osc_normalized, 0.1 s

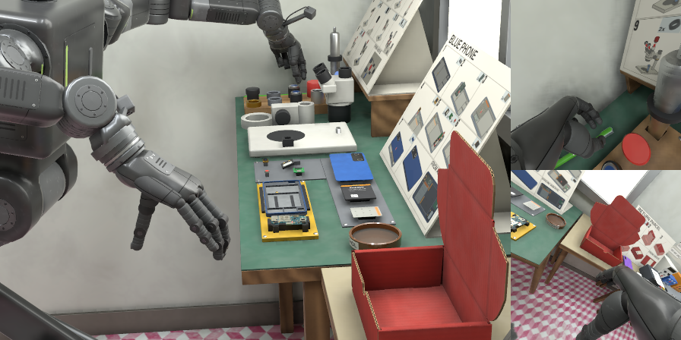R 375 -389 869, 0 0 -100, 100 0 0, 96, tips 15 -12 123, 21 106 124, 4 106 125, -13 107 122, -28 104 102. L 417 770 813, 22 -5 -97, -6 -100 4, 19, tips 15 -30 124, 24 -63 125, 6 -64 125, -10 -40 66, -21 -40 59. Base. Camera 649 -1332 1329, -16 92 -35, 99 15 -5

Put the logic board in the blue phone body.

[0.000, 0.000, 0.000, 0.000, 0.000, 0.000, -1.00, 0.000, 0.000, 0.000, 0.000, 0.000, 0.000, 0.000, 0.000, 0.000, 0.000, 0.000, 0.000, 0.000, 0.000, 0.000, -0.043, -0.087, 0.106, -0.001, 0.006, -0.046, 0.62, 0.000, 0.000, 0.000, 0.000, 0.000, 0.000, 0.000, 0.000, 0.000, 0.000, 0.000, 0.000, 0.000, 0.000, 0.000, 0.000, 0.000, 0.000]
